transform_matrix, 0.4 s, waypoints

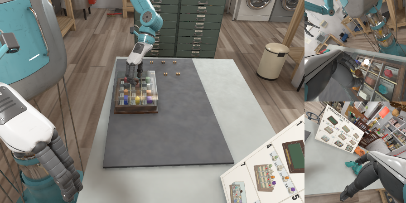R 484 -190 294, 0 0 -100, 100 0 0, 96, tips 15 -12 123, 21 106 124, 4 106 125. L 279 339 101, 2 0 -100, -8 100 -1, 38, tips 15 -21 124, 21 -73 125, 4 -73 126. Base. Camera 721 -289 584, -40 68 -62, 85 52 2
right matrix: 0.000 1.000 0.000 0.484 1.000 0.000 0.000 -0.190 0.000 0.000 -1.000 0.294; gripper: 0.096; thumb: 0.015 -0.012 0.123; index: 0.021 0.106 0.124; middle: 0.004 0.106 0.125
left matrix: -0.996 -0.082 0.021 0.279 -0.082 0.997 -0.004 0.339 -0.021 -0.006 -1.000 0.101; gripper: 0.038; thumb: 0.015 -0.021 0.124; index: 0.021 -0.073 0.125; middle: 0.004 -0.073 0.126
base: 0.000 0.000 0.000

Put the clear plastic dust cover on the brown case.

right matrix: 0.000 1.000 -0.001 0.484 1.000 0.000 0.000 -0.190 0.000 -0.001 -1.000 0.294
left matrix: -0.996 -0.082 0.021 0.274 -0.082 0.997 -0.005 0.348 -0.020 -0.006 -1.000 0.141; gripper: 0.064; thumb: 0.015 -0.008 0.124; index: 0.021 -0.086 0.125; middle: 0.004 -0.086 0.126
